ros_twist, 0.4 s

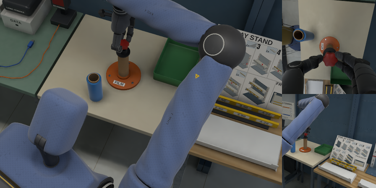R 605 203 220, 0 0 -100, 95 32 0, 34, tips 0 -29 176, 15 26 177, -15 29 177. Camera -167 -453 1445, 44 31 -84, 62 -79 2

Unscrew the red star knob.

twist: {linear: {x: 0.002, y: -0.003, z: 0.002}, angular: {x: 0.00, y: -0.02, z: 1.06}}
gripper: {position: 0.019}
thumb: {thumb_x: 0.000, thumb_y: 0.010, thumb_z: -0.003}
index: {index_x: 0.000, index_y: -0.008, index_z: -0.003}
middle: {middle_x: 0.000, middle_y: -0.010, middle_z: -0.003}
